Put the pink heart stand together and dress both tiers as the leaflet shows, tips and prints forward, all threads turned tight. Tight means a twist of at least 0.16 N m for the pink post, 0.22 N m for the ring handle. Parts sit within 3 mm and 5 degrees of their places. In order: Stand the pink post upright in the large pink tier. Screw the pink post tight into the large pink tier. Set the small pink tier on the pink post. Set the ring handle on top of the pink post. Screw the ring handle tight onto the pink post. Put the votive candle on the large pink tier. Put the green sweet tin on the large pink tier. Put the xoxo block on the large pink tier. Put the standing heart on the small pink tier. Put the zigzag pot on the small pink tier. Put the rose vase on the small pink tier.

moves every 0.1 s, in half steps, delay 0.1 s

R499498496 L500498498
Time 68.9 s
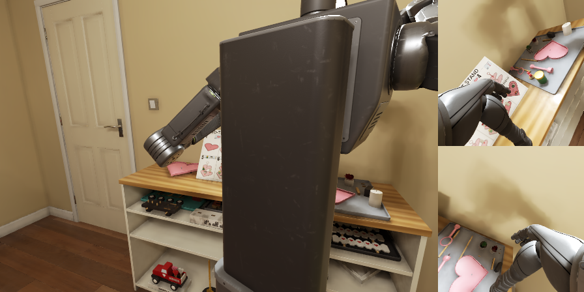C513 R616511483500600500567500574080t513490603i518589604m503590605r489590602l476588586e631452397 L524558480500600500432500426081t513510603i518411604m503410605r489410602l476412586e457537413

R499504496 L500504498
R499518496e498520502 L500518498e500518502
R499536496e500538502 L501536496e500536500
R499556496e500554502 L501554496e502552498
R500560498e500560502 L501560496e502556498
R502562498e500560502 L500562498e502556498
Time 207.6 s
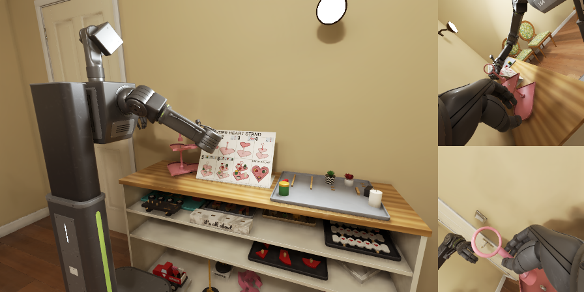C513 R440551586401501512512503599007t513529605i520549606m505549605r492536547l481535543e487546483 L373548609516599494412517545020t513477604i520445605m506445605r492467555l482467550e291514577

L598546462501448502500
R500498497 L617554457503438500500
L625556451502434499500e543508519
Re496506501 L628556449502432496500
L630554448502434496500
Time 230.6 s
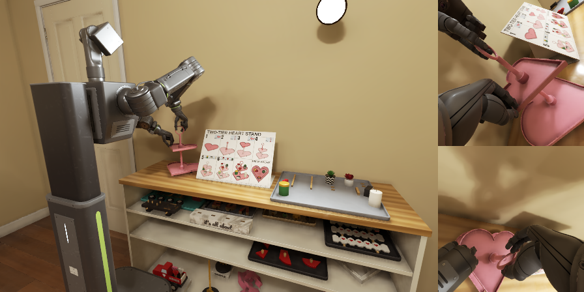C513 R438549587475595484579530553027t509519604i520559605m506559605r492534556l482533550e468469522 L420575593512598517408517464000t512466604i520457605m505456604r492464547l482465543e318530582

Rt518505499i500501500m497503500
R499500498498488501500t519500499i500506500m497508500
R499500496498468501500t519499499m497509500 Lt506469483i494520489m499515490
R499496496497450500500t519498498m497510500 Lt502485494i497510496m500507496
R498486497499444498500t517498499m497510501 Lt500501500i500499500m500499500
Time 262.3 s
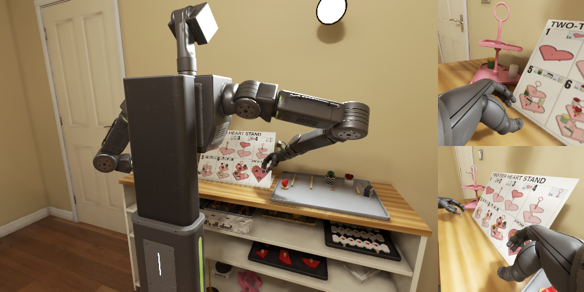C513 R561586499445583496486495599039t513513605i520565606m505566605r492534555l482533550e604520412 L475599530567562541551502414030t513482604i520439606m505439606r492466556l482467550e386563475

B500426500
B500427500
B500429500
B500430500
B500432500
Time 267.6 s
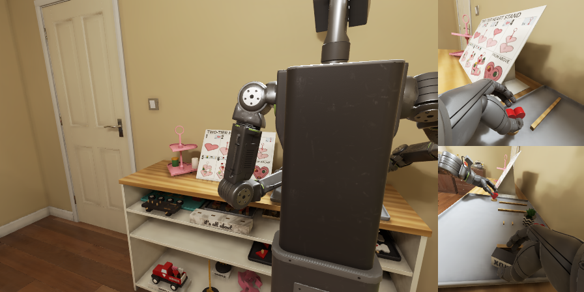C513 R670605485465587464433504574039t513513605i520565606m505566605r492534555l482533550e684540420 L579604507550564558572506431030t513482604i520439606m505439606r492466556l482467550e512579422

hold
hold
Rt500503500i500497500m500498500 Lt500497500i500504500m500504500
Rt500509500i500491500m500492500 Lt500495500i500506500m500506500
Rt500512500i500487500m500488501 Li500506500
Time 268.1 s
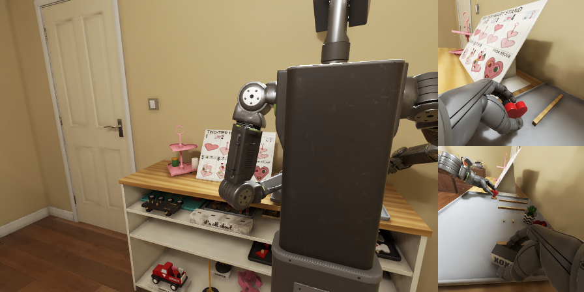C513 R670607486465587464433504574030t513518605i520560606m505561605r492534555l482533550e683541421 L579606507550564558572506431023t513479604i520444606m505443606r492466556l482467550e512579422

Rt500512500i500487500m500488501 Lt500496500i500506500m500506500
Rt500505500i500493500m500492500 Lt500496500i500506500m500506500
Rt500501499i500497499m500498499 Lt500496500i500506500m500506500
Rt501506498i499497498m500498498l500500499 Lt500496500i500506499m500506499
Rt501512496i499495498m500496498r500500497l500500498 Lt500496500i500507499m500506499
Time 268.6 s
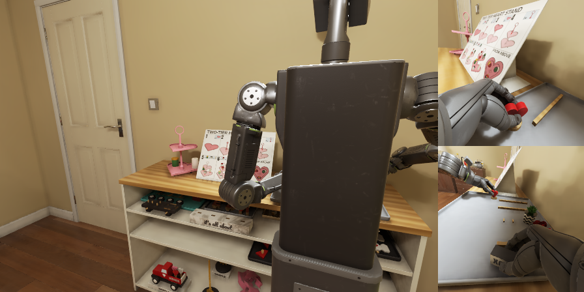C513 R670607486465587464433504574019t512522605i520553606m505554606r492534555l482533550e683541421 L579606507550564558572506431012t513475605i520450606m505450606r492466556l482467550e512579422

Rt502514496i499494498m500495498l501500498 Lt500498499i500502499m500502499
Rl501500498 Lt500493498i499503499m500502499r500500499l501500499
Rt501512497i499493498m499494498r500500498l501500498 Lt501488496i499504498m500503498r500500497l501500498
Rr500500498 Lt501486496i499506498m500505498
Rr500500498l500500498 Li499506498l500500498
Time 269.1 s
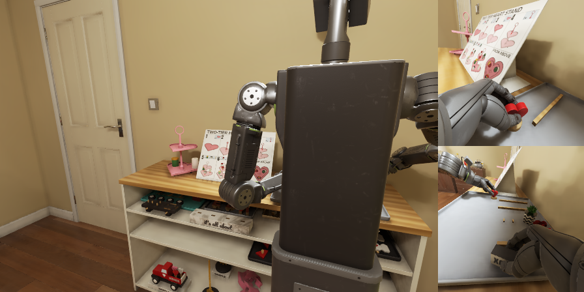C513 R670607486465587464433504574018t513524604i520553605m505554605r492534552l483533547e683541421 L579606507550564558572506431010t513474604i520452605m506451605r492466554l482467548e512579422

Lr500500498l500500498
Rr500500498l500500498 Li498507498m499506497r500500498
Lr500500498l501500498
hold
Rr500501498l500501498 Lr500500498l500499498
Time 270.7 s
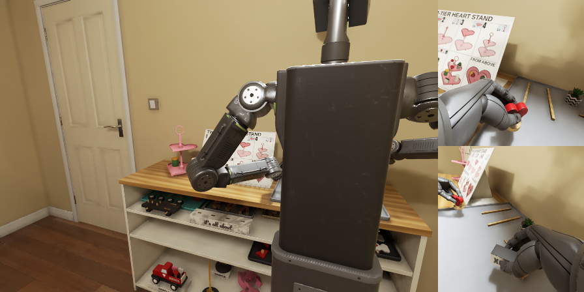C513 R642594481454588488485505599018t513524604i520553605m505554605r491535547l482535543e695534397 L577594493575564516518503402010t513474604i520452606m505452605r492465547l482465543e479562434

R351474479503566505500 L493474469497544500500
R362476484505566504500 L495484482
R384478491505562504500
R411482494504550502500
R439486496504536502500
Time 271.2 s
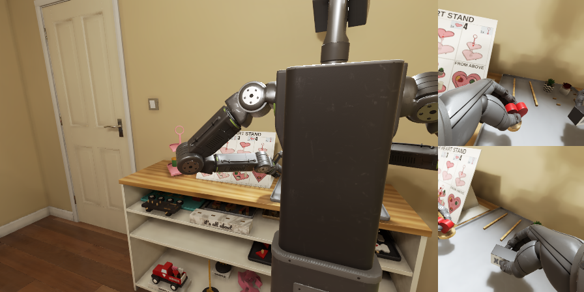C513 R616590478452587509526504597017t513524604i520553605m505554605r491535547l482535543e685550398 L576591488577564501499502400010t513474604i520452606m505452605r492465547l482465543e472554441

R466492497
hold
hold
hold
hold
hold
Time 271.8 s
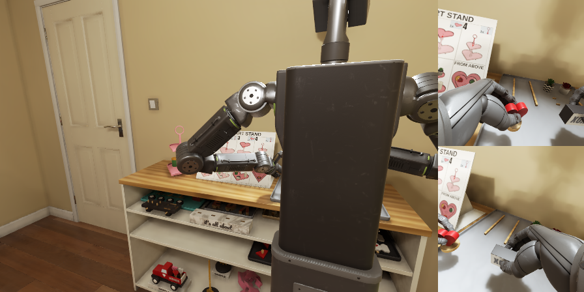C513 R612589478452587514534503594017t513523604i520553605m505554605r491535547l482535543e681555399 L576591488577564500499502400010t513474604i520452606m505452605r492465547l482465543e472554442

hold
R500500497 L502498496
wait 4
B500501500
B500505500
B500510500
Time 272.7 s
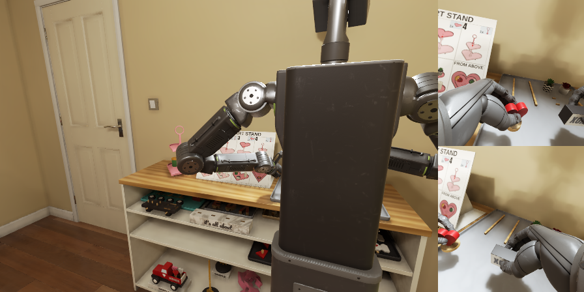C513 R612589478452587514534503594017t513523604i520553605m505554605r491535547l482535543e681555399 L577591488577564501499502400010t513474604i520452606m505452605r492465547l482465543e471554442

B500517500
B500523500
B500529500
Li499507497m500505498r499499499 B500534500
B500539500
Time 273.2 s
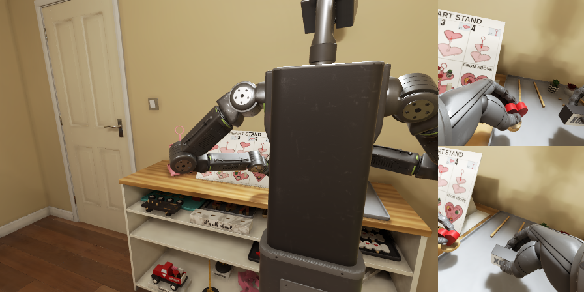C513 R602589482452587514534503594017t513523604i520553605m505554605r491535547l482535543e669555404 L567591492577564501499502400010t513474604i520452606m505452605r492465547l482465543e460554446

B500544500
B500549500
B500554500
R497500500 L497500500 B500558500
B500562500
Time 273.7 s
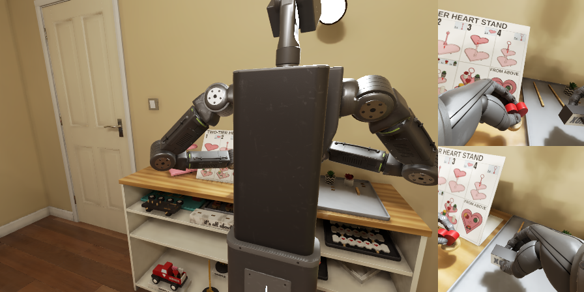C513 R579589492452587514534503594017t513523604i520553605m505554605r491535547l482535543e646555414 L544591502577564501499502400010t513474604i520452605m506451605r491464547l481465543e437554456

B500565500
B500568500
B500570500
B500572500
B500574500
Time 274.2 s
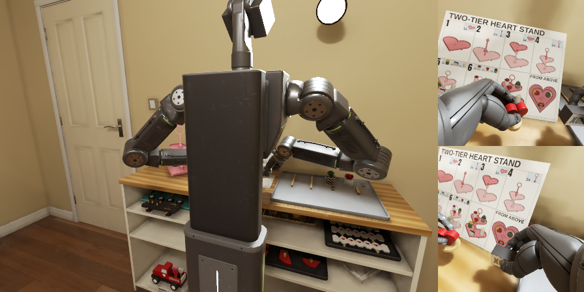C513 R544590506452587514534503594017t513523604i520553605m505554605r491535547l482535543e613555427 L509591517577564500499502400010t513474604i520452605m506451605r491464547l481465543e404554470

B500575500
B500575500
B500575500
Rt500512497i499492498m501495498r500501500 B500574500
B500573499
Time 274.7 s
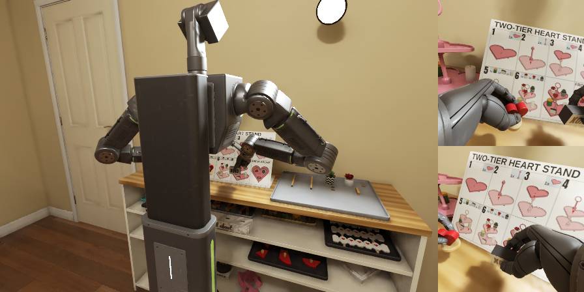C513 R509590521452587514534503594017t512523604i520553605m505554605r491536547l482535543e578555442 L474591532577564500499502400010t513474604i520452605m506451605r491464547l481465543e369554485

B500572499
B500570500
Lt503488496 B500567500
B500564500
B500561500
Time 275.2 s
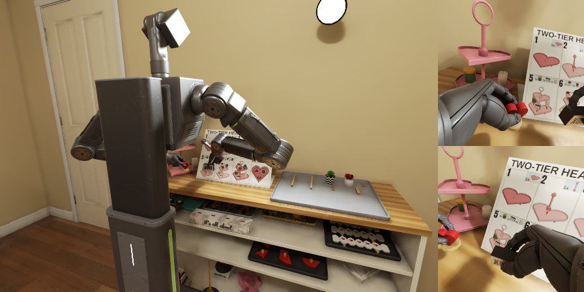C513 R479590534452587514534503594017t511523604i520552605m506554605r491536547l482535543e546555455 L444591544577564500499502400010t513474604i520452605m506451605r491464547l481465543e337554499

B500557500
Rt503513497i498494498 B500553500
B500548500
B500543500
B500538500
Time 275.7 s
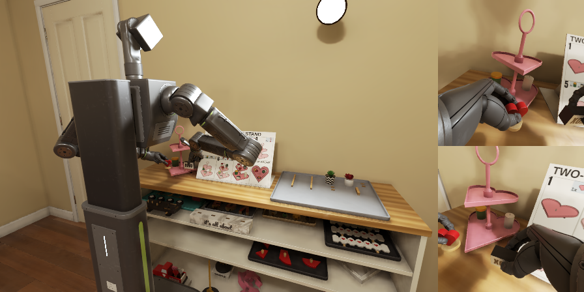C513 R454590545452587514534503594017t512523605i520553606m506554605r491536547l482535543e522555466 L419591555577564500499502400010t514474604i520452605m506452605r491464547l481465543e313554509

B500533500
B500527500
B500521500
B500515500
B500509500
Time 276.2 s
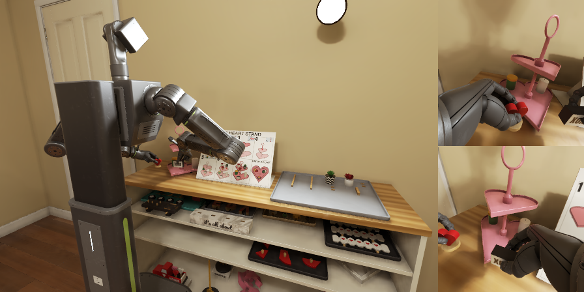C513 R440590550452587514534503594017t512523605i519553606m506554605r491536547l482535543e509555471 L406591560577564500499502400010t514474604i520452605m506452605r491464547l481465543e300554514

hold
Lt501488496
hold
hold
hold
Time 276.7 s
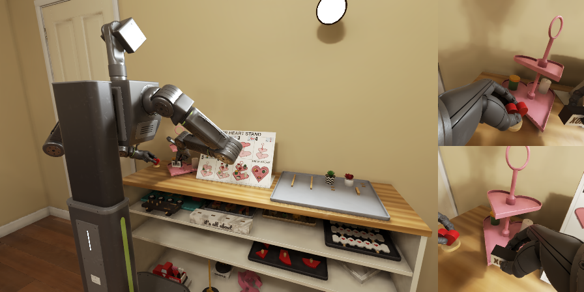C513 R440590551452587514534503594017t512523605i519553606m506554605r491536547l482535543e509555471 L405591561577564500499502400010t513474604i520452605m506452605r491464547l481465543e300554514

R495510521 L512484514500504500500
R493522542 L528468529500508500500
R490540566501500502500 L542438553501514502500
R488552577 L548416572501518502500
R484554578 L541394576504522502500
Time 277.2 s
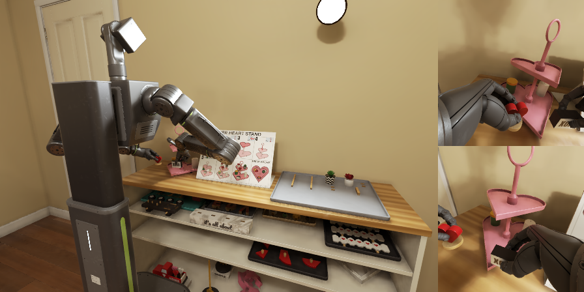C513 R438594557452586514534503594017t512523605i519553606m506554605r491536547l482535543e505557477 L409586566577564497494502400010t513474604i520452605m506452605r491464547l481465543e303553525

R480550573 L531384571504522502500
R481540560 L530390553504520502500
R485530545 L536404534501516502500
R491518526 L556432510500514500500e547492560
R494508509 L576458493500514500500
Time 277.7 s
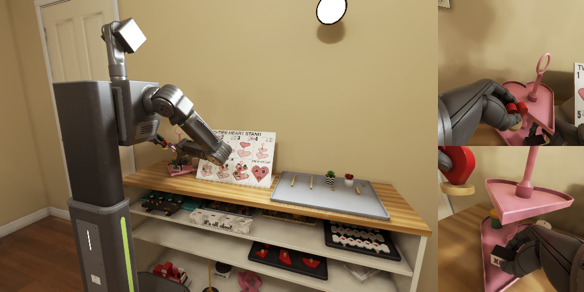C513 R435603571452586514534503594017t512523605i519553606m506554605r491536547l482535543e497561485 L416565578574566488481503402010t513474604i520452605m506452605r491464547l481465543e307545543

L583490483503512500500
L581514480503510500500
L566532486503508500500
L548538491500506500500
L528530498
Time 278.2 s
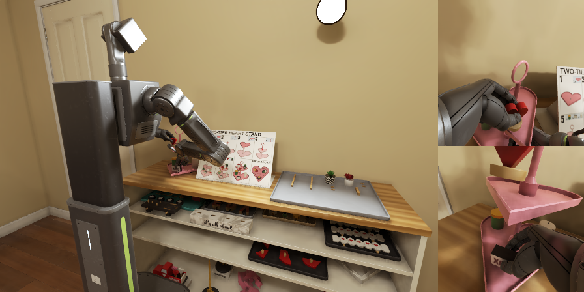C513 R434604571452586515534503594017t512523605i519553606m506554605r491536547l482535543e496561485 L431565576573566483474504404010t513474604i520452605m506452605r491464547l481465543e320552547

hold
hold
L500500497
hold
hold
R502504496501502502500
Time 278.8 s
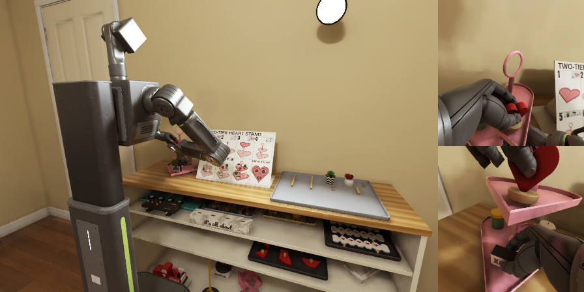C513 R434604571452586515534503594017t512523605i519553606m506554605r491536547l482535543e496561485 L434568576573566482473504404010t513474604i520452605m506452605r491464547l481465543e322554547

R502510496502502503500t502510498i500495499m499496499
R502510496t501503499i500498499m500499499
Rt500499500i500501500m500501500
Ri499501500m500501500
Rt500498500i499502500m500502500
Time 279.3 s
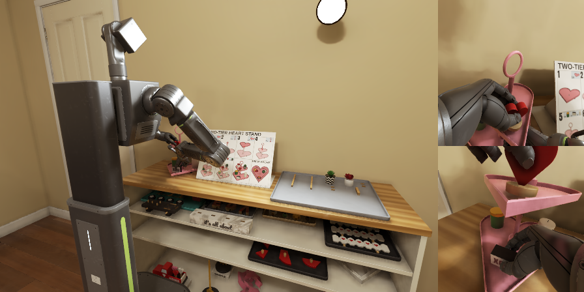C513 R435605571451585516535503594020t513522605i520555606m506555605r491536547l482535543e496562483 L434568576573566482473504404010t513474604i520452605m506452605r491464547l481465543e322554547

Rt500498500i500502500m500503500
Rt500494500i500506500m500506500r500499501l500499501
Ri500507500m500506500r500500503l500500502
Ri500506500r500498505l500498504
Rr500499503l500499502
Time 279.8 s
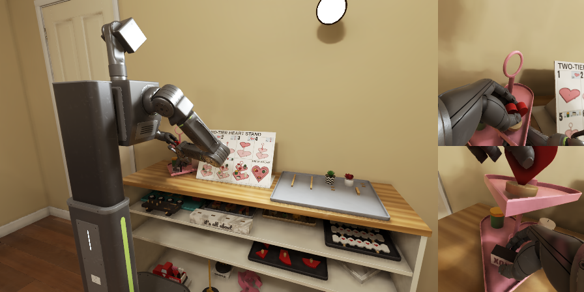C513 R435605571451585516535503594033t513516605i519562606m506562605r491535550l482534545e496562483 L434568576573566482473504404010t513474604i520452605m506452605r491464547l481465543e322554547

Ri501501500r500498503l501498503
Rr500499503l501499503
hold
Rm499500500
Rr500500502l500500501
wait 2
L499506498500498500500
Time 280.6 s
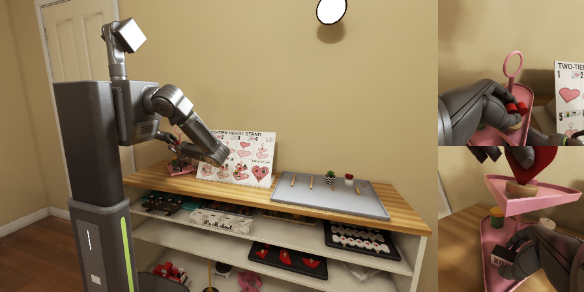C513 R435605571451585516535503594034t513516605i520563606m505562605r492533556l482532550e496562483 L434568576573566482473504404010t513474604i520452605m506452605r491464547l481465543e322554547

L499510498497496500500t501491498i499505499m500504499
L500510497t500497499i500502499m500501499
L500506497t500501500i500499500m500499500
Lt500501500
Lt500502500i500498500m500498500
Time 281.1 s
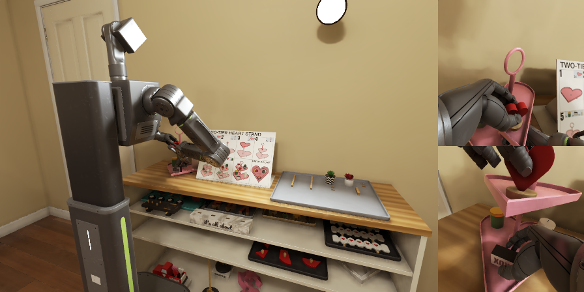C513 R435605571451585516535503594034t513516605i520563606m505562605r492533556l482532550e496562483 L434570576573566482475502403013t513476604i520450606m506450606r491464547l481465543e322555546

Lt500502500i500497500m500497500
Lt500506500i500493500m500493500r500501501l500500501
Lt500504500i500493500m500493500l500500502
Lt500502500r500502505l500501503
Ll501502505
hold
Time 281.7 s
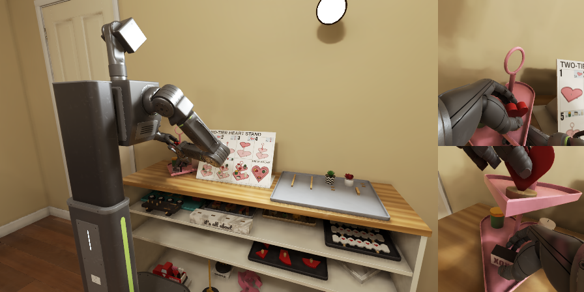C513 R435605571451585516535503594034t513516605i520563606m505562605r492533556l482532550e496562483 L434570576573566482475502403025t513480604i520443605m506443605r491466550l481465545e322555546

Ll500500502
Lr501500502l500500501
Ll500500501
hold
Lr500500502l501501502
hold
R505494497502498499500 L493492500
R514486492500494497500e521482502 L482480503
R528478488501490494500e536472499 L467468506501500502500
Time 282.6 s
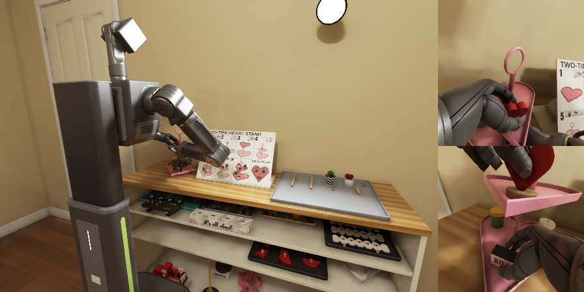C513 R435605571451586516534502594034t513516605i520563606m505562605r492533556l482532550e497561483 L433570576573566482475502403025t513480604i520443605m506442605r492466555l482468550e321554546

R539472482501486494500 L457460508502502503500
R543468477500484493500 L451462503502504506500
R543468470500482493500 L448472495502506506500
R536468460500480493500t500496500i500505500m500505500 L447500476503506508500t499505500i499494500m500494500
R528470446500474490500t500490500i500510500m500511500 L449538452504508509500t499511500i499488500m500489500
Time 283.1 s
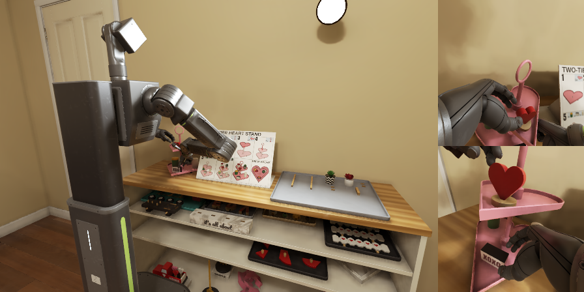C513 R442599567453588511525501597034t513515605i520563606m505563605r492533556l482532550e507554481 L424563577571568482473503404025t513480604i520442605m506442605r492466555l482468550e312546547

R519466433501466487500t500486500i500514500m500514500 L449572428504510512500t500516500i500484500m500484500e449488458
R512456423501458484500 L448594409504512512500t500513500i500487500e450496447
R511448422500456483500 L446602399504512512500i500493500e451496441
R513446428499456484500 L444600400504512512500
R515450438500462486500m500501500 L448586409504510512500
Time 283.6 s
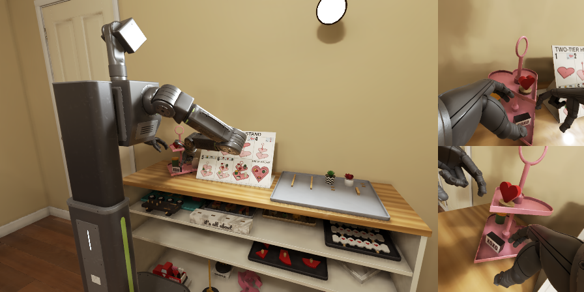C513 R446592554461592502501499600063t512502605i520577606m505577605r492533556l482532550e517543475 L414579562565574479466503406058t513496604i520425606m506426605r492466555l482468550e302545536

R516460452500470490500 L457568428502508510500
R513474466500480493500 L470546450
R509486481
L492510489
hold
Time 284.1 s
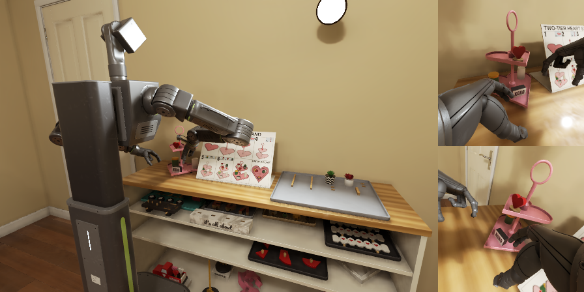C513 R449585546467594495484499599064t512501605i520577606m505577605r492533556l482532550e521536472 L407590550560577478462502408059t512497604i520425606m506425605r492466555l482468550e298544529

hold
hold
hold
B500495499
B500486498
B501474496
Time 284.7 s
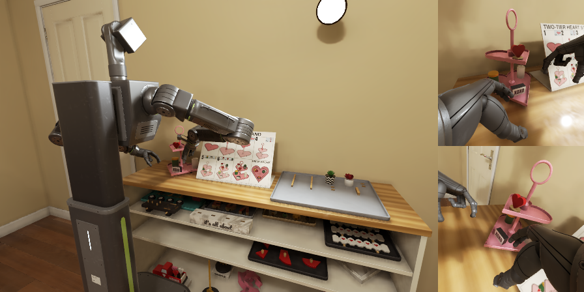C513 R452585544467594495484500599064t512501605i520577606m505577605r492533556l482532550e523536471 L409591549560577477462502408059t512497604i520425606m506425605r492466555l482468550e300544529

B501464494
B502454493
B502447492
B502440491
B501435489
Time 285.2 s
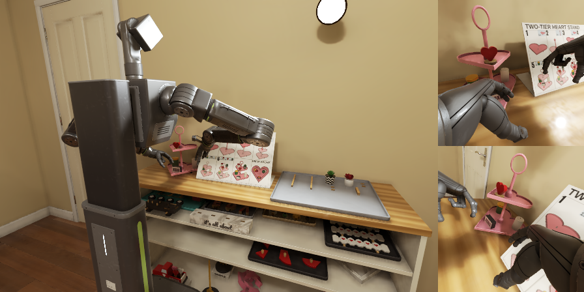C513 R476585535467594496487500599064t512501605i520577606m505577605r492533556l482532550e546536459 L433590540559577476459502409059t512497604i520425606m506425605r492466555l482468550e324544523

B501431489
B502430488
B502430489
B502432489
B502435490
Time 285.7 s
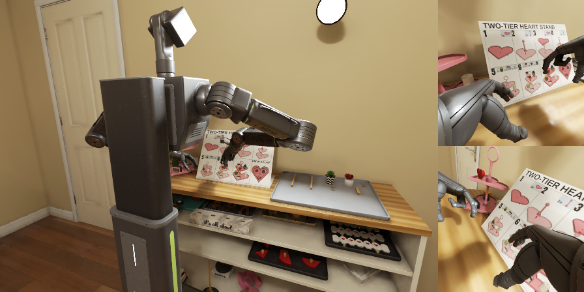C513 R512585518466594497491499600064t512501605i520577606m505577605r492533556l482532550e578536440 L469590525558577473456502410059t512497604i520425606m506425605r492466555l482468550e359544512

B502440490
B501447491
B501455493
B501464494
B501474496
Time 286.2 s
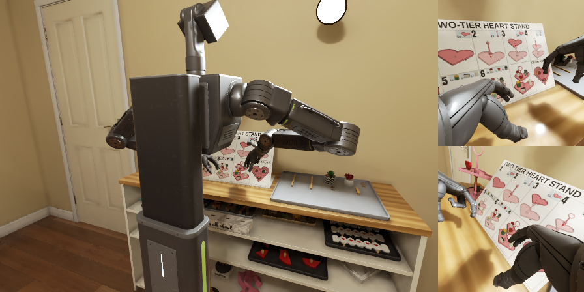C513 R537585505466594499494499600064t512501605i520577606m505577605r492533556l482532550e601536425 L495590513557577472453502412059t512497604i520425606m506425605r492466555l482468550e384544504

L496500501 B501485497
B501493499
B501492499
B502483498
B504471495
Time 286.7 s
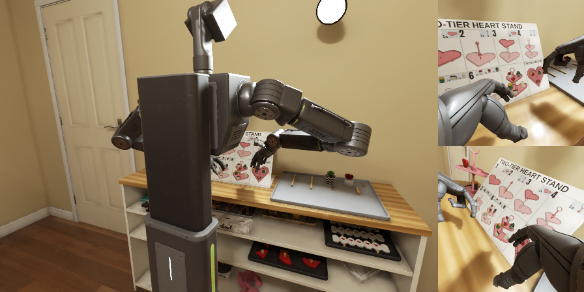C513 R544585502467594498494500600064t512501605i520577606m505577605r492533556l482532550e608536421 L502590511557577471452502412059t512497604i520425606m506425605r492466555l482468550e391544502

B505461493
B506452492
B507445491
B508439490
B509434489
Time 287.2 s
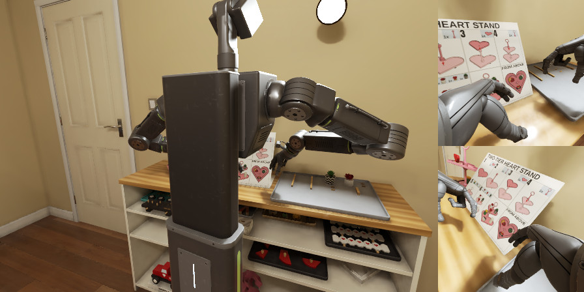C513 R572585489466594500498500600064t512501605i520577606m505577605r492533556l482532550e631536408 L531590500556577469450502414059t512497604i520425606m506425605r492466555l482468550e417544495

B509431488
B509430488
B509431488
B509433489
B508437489
